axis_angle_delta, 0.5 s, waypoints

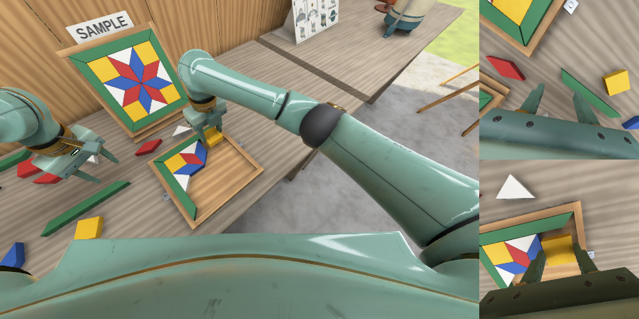R 468 85 67, -1 1 -100, 64 -77 -1, 53. L 337 369 84, 0 -1 -100, -90 43 0, 56. Base. Camera 139 -1 484, 48 -1 -88, -2 -100 0

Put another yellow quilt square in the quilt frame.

right position: 0.2 1.4 -0.2; rotation: 0.74 -0.67 -0.04 0.6; gripper: 4.4
left position: 0.3 12.0 -1.0; rotation: 0.04 0.01 1.00 14.3
base: 0.0 0.0 -0.1
